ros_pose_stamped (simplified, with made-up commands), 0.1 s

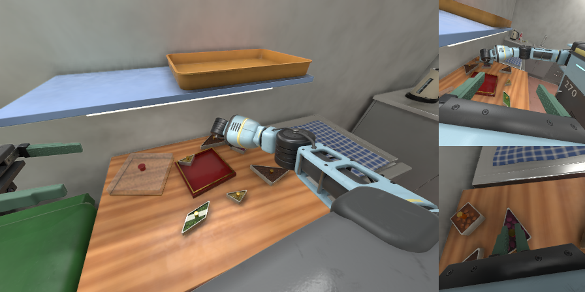R 655 -390 43, 10 -68 -73, -99 -14 0, 13. L 426 149 343, 4 -97 -22, -100 -6 5, 110. Base. Camera 153 -34 543, 70 -31 -65, -40 -92 0
right_pose: {position: {x: 0.6548, y: -0.3903, z: 0.0429}, orientation: {x: 0.703, y: -0.609, z: 0.279, w: 0.239}}
right_gripper: {position: 0.0127}
left_pose: {position: {x: 0.4265, y: 0.1488, z: 0.3433}, orientation: {x: 0.578, y: -0.525, z: 0.441, w: 0.442}}
left_gripper: {position: 0.1100}
base: {forward: 0.0000, left: 0.0000, turn_left: 0.000}

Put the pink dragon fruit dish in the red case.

right_pose: {position: {x: 0.6548, y: -0.3903, z: 0.0499}, orientation: {x: 0.703, y: -0.609, z: 0.280, w: 0.239}}
right_gripper: {position: 0.0000}
base: {forward: -0.0003, left: 0.0001, turn_left: 0.000}
